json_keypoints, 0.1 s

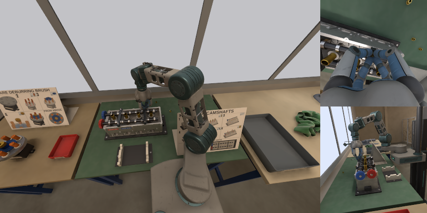R 529 210 174, 0 0 -100, -47 -88 0, 8, tips 0 -18 158, 13 0 157, 0 9 155, -13 0 157. Base. Head -6 49. Camera 17 154 743, 66 -7 -75, -10 -99 0
{"arm": {"points": [529.2, 210.8, 294.3, 535.4, 222.7, 174.3, 522.4, 198.2, 174.4], "thumb": [0.0, -17.6, 158.0], "index": [12.6, 0.0, 156.9], "middle": [0.0, 9.1, 155.1], "ring": [-12.9, 0.0, 156.8]}, "base": [0.0, 0.0, 0.000], "head": [-0.101, 0.850]}

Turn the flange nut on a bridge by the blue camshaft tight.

{"arm": {"points": [531.1, 213.5, 294.1, 541.9, 225.9, 174.1, 521.2, 200.2, 174.1], "thumb": [0.0, -21.5, 158.0], "index": [16.7, 0.0, 156.9], "middle": [0.0, 12.8, 154.6], "ring": [-16.1, 0.0, 156.4]}, "head": [-0.104, 0.850]}
